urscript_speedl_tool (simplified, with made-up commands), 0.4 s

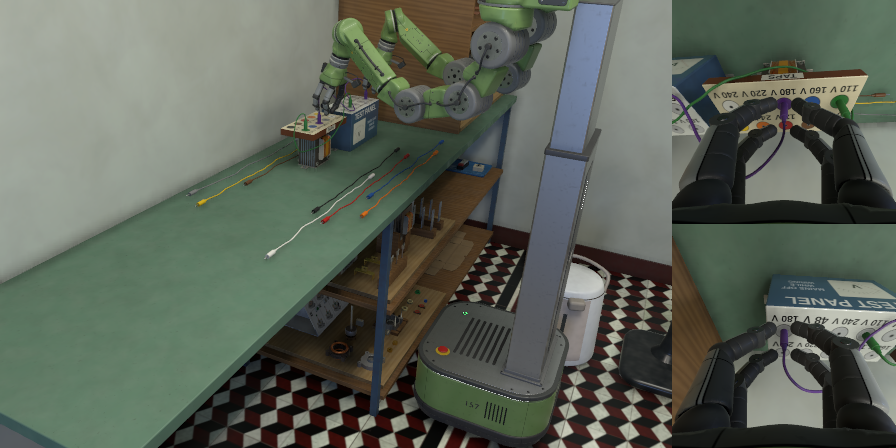R 148 557 2272, -27 96 11, -39 0 -92, 15, tips 18 -15 146, 18 15 146, -18 15 147, -18 -15 147. L -18 548 1951, -25 96 15, -54 0 -84, 14, tips 18 15 147, 18 -15 147, -18 -16 147, -18 16 146. Base. Camera 742, 1 44 90, 100 -3 0

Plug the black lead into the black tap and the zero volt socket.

right: speedl(in_tool([-0.003, -0.003, -0.138, 0.03, 0.04, -0.08]), a=5)
right: rq_move(209)
right: set_thumb([0.000, -0.011, 0.000])
right: set_index([0.000, 0.010, 0.000])
right: set_middle([0.000, 0.011, 0.001])
right: set_ring([0.000, -0.008, 0.001])
left: speedl(in_tool([-0.005, 0.010, -0.128, -0.04, 0.02, 0.04]), a=5)
left: rq_move(210)
left: set_thumb([0.000, 0.010, 0.000])
left: set_index([0.000, -0.010, 0.000])
left: set_middle([0.000, -0.008, 0.000])
left: set_ring([0.000, 0.006, -0.002])
set_base([0.000, 0.000, 0.000])
